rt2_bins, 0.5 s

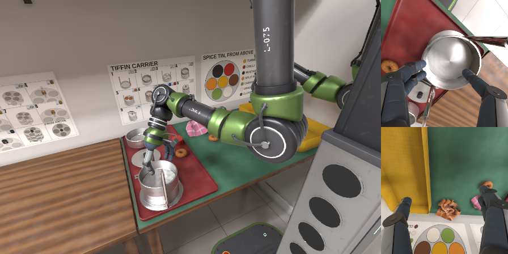R 417 -202 234, 18 0 -98, -17 99 -3, 126, tips 0 -75 146, 12 74 147, -12 74 147. L 269 385 139, 0 0 -100, -54 84 0, 69, tips 0 44 146, 12 -43 147, -12 -43 147. Base. Camera -228 466 570, 80 -33 -50, -40 -92 -4

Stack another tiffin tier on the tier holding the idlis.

0 128 128 128 128 128 128 0 128 128 128 128 128 128 128 128 128 149 78 123 128 125 127 114 128 128 128 128 128 128 128 128 128 128 128 128
